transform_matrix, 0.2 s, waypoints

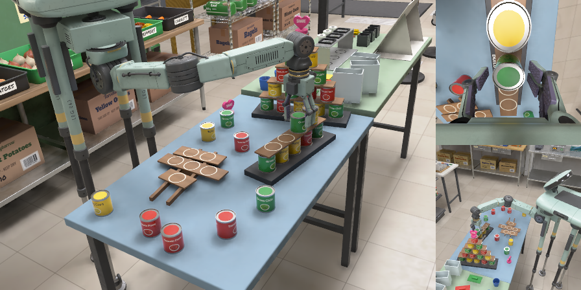R 649 456 129, 0 0 -100, 97 24 0, 76. Base. Camera 1637 -418 769, -76 43 -48, 53 84 -8
matrix: -0.240 0.971 -0.001 0.649 0.971 0.240 0.000 0.456 0.000 -0.001 -1.000 0.129; gripper: 0.076
base: 0.000 0.000 0.000

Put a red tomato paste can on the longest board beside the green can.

matrix: -0.240 0.971 -0.001 0.649 0.971 0.240 0.000 0.456 0.000 -0.001 -1.000 0.133
